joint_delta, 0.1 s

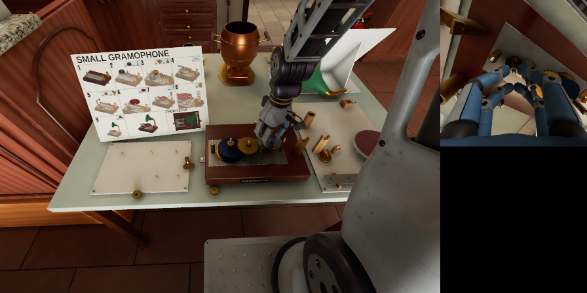R joints -2 20 133 0 27 -123, 696 13 87, 0 0 -100, -56 83 0, 9, tips 19 -12 146, 18 13 147, -18 6 147, -18 -7 146. Torso joints 339. Base. Head -3 53. Camera 310 187 554, 61 -3 -79, -4 -100 0

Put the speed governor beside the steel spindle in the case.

R500500500500500500501t500499499i500501499m500501499r500499499 B500500500
